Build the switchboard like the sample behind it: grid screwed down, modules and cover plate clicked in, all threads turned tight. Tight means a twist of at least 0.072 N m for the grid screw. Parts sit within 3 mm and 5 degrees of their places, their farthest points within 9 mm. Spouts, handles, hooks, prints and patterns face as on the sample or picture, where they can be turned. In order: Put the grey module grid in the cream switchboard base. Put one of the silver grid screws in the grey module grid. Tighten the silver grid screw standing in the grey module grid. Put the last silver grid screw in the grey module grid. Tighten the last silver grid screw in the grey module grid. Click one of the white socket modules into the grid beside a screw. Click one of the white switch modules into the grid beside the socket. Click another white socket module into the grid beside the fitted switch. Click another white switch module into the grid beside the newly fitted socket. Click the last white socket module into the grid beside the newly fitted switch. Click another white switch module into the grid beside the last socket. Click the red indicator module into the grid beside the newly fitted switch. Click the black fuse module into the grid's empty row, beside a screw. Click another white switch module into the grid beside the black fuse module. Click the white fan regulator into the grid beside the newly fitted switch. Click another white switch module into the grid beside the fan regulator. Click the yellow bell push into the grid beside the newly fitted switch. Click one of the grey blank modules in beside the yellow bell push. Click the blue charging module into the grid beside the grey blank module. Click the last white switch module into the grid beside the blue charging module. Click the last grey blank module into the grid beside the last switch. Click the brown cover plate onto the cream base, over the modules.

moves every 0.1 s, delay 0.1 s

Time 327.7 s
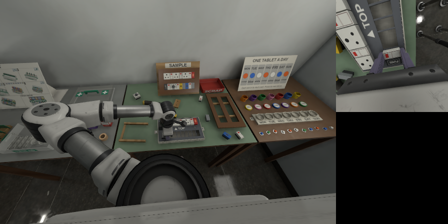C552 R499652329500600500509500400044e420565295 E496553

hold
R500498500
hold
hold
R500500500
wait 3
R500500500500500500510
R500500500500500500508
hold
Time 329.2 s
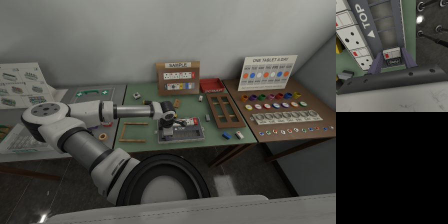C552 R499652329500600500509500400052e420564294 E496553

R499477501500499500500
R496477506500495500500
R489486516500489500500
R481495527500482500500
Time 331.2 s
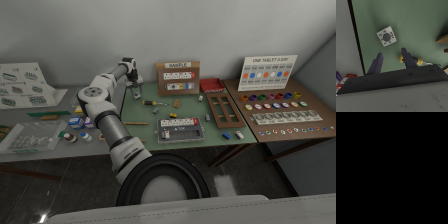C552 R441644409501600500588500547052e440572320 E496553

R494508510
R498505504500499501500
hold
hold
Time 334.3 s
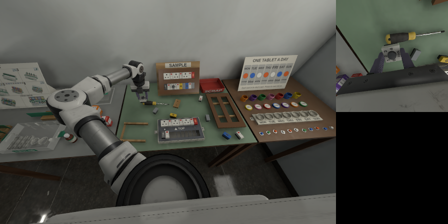C552 R458640389500600501600500500044e427563305 E496553

R542501449499536499500
R541500450499536500500
R542500450499536500500
R542500450499536499500
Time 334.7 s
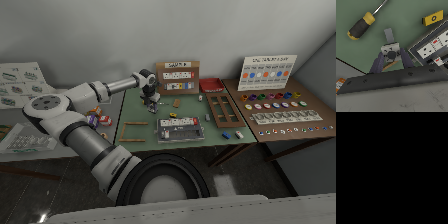C552 R476640367499600501586501449044e422561298 E496553

R542500450499536499500
R541500451499536499500
R540500452499535499500
R537501455499532499500
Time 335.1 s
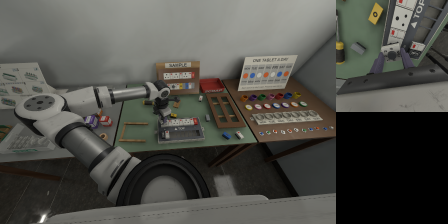C552 R493640346500600501548501412044e422559296 E496553

R530505464500525500500
R521509475500518500500
R511509487499510499500
R504506495
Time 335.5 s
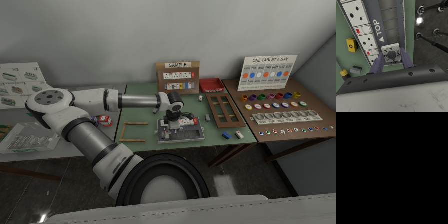C552 R506642331500600501512501401044e425559301 E496553

R501503500
hold
hold
hold
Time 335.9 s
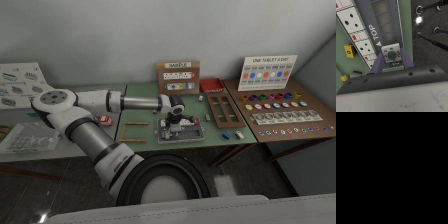C552 R508644330500600500509500400044e425560302 E496553

hold
R500503500
R500506500
R500511500
R500515500501499501500
R500517500
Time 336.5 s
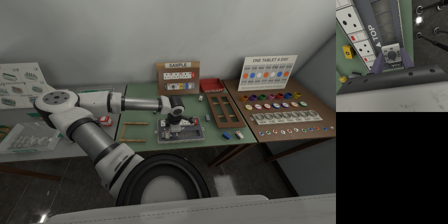C552 R508647330500600500509500400044e425562303 E496553

R500516500500500500500
R500514500
R500514500
R500515500
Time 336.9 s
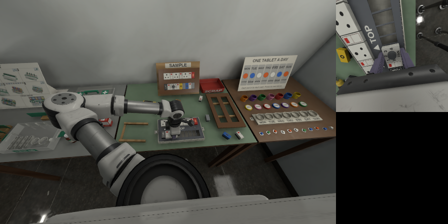C552 R508652330500600501509501400044e426565305 E496553

hold
R499509500
R499504500
R500501500
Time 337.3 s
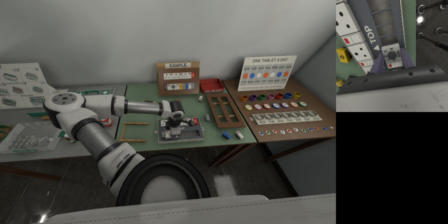C552 R508652330500600501509501400044e426565305 E496553

R500500500
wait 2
R500499500
Re498503499
hold
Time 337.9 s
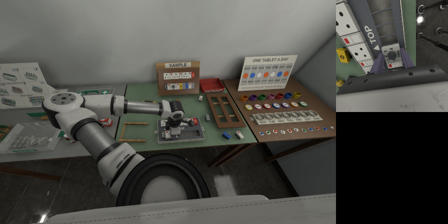C552 R508652330500600501509501400044e426564304 E496553

R500498500
hold
hold
R500500500500500500500
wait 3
R500500500500500500510
R500500500500500500508
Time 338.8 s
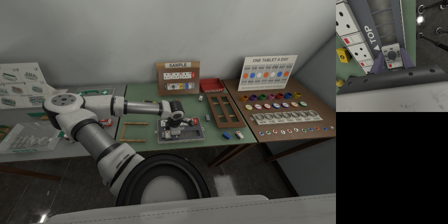C552 R508652330500600501509501400044e425565304 E496553

hold
hold
R500497500
R500491500499500500500
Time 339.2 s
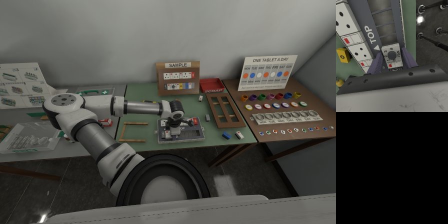C552 R508652330500600501509501400052e425565304 E496553

R500483500
R502477500
R510477500500499500500
R524487500500498500500
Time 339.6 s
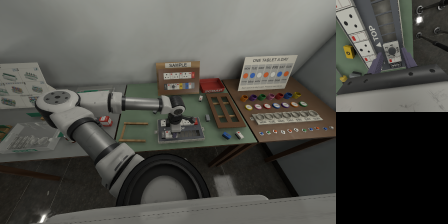C552 R509643330500600500510500400052e426560304 E496553

R540497500500497500500
R554501501500496500500
R562501500500495500500
R566502500500495500500
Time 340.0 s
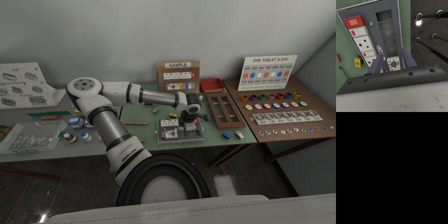C552 R527642330500600500514500401052e437561317 E496553

R566502500501495500500
R566502500501495500500
R566501500500496500500
R566501500500496499500
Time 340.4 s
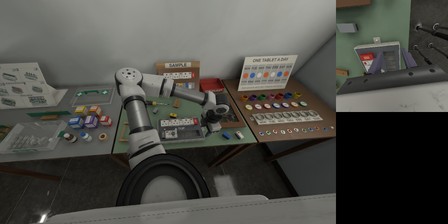C552 R556643330499600500522500402052e465564335 E496553

R566502500501495499500
R566502500501495499500
R566502501500495500500
R565502501500496500500
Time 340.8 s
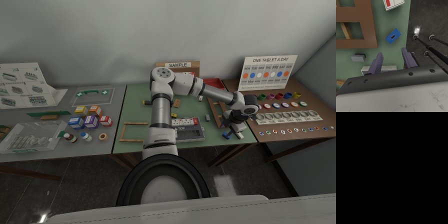C552 R585643330500600500529500404052e494567342 E496553

R558503500501496499500
R545507500501497499500
R529509501501498499500
R514509502
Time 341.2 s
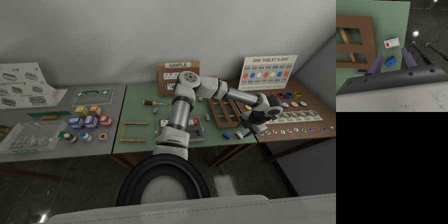C552 R607646330499600500534500406052e518571340 E496553

R504506502
hold
R500500500
R500500500
hold
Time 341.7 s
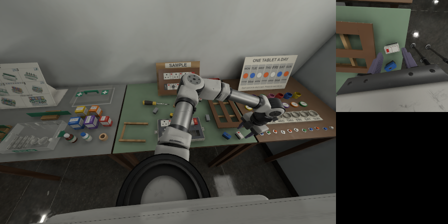C552 R609648330500600500534500406052e521572339 E496553

hold
R500505500
R500511500
R499517500
R499520500
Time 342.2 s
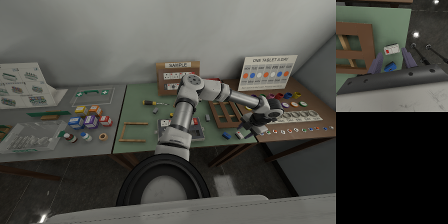C552 R609650330500600501534501406052e521573339 E496553

R500514500
R500506500500500500460
R500501500500500500460
R500500500500500500460
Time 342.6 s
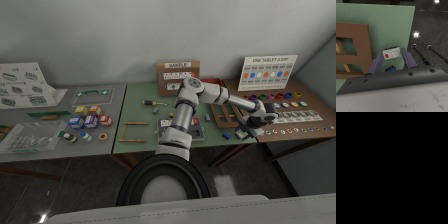C552 R609656330500600500534500406051e522576339 E496553

R500500500500500500460
R500499500500500500490
R500494500500500500490
R500488500500500500490
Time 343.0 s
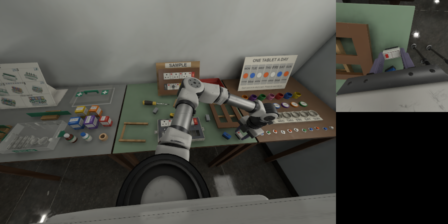C552 R609656330500600500534500406044e522576339 E496553

R499476500
R496466500e491487502
R484468500499501500500e481487504
R471478501499502500500
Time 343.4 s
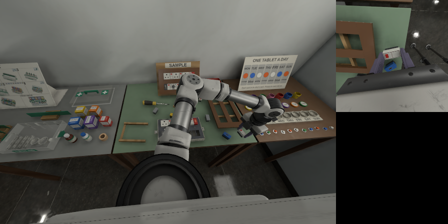C552 R608644330500600500534500406044e517571340 E496553

R456489501500504500500
R445497500500505501500
R439500500499505501500
R438500500499505501500
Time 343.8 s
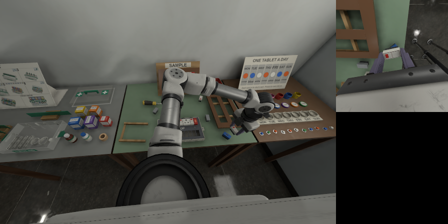C552 R591640330500600501529501404044e502567342 E496553

R437500500499505500500
R437500500500505500500
R437501501500505501500
R437501501499505501500
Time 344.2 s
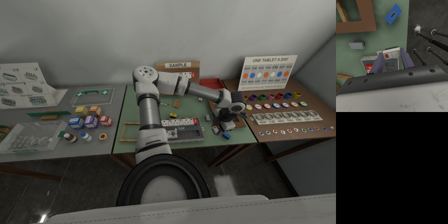C552 R561640330501600501521501402044e469564336 E496553

R438500500499505500500e438499471
R438500500500505500500
R440500500500505501500
R444501500499505501500
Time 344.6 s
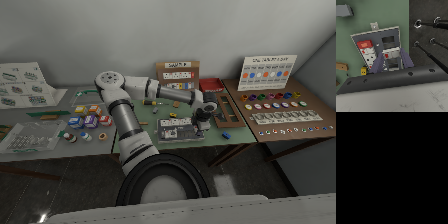C552 R537640330501600500514500401044e448563326 E496553

R456505500499504500500
R470509500
R485509500500501501500
R495506501
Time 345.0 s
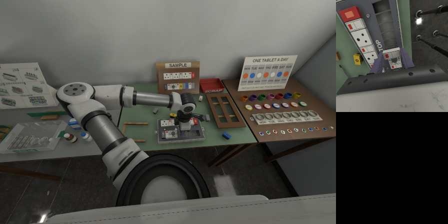C552 R518642330501600500509500400044e432562311 E496553

R499503501
hold
hold
hold
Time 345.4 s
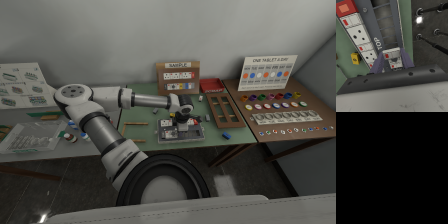C552 R516644330500600500508500400044e431563311 E496553

hold
R501503500
R500507500500499499500
R500512500
R500515500
R500516500
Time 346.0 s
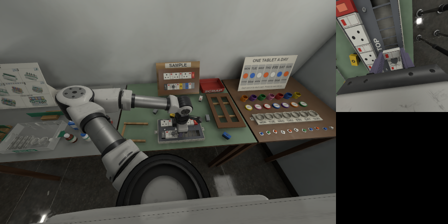C552 R516647330501600500509500400044e431564311 E496553

R500516500
R500515499
R500515499
R500513499
